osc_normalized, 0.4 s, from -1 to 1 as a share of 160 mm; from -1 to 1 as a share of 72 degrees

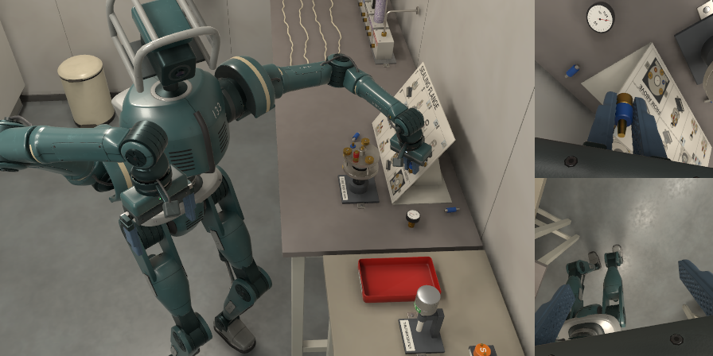R 388 -278 543, 0 0 -100, 0 -100 0, 110. L 407 536 187, 0 27 -96, -100 -2 -1, 17. Base. Camera 1047 -600 1337, -54 48 -69, 68 73 -3

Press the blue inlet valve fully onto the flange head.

[0.000, 0.000, 0.000, 0.000, 0.000, 0.000, -1.00, -0.420, -0.072, 0.326, -0.001, 0.003, -0.004, 1.00, 0.000, 0.000, 0.000]
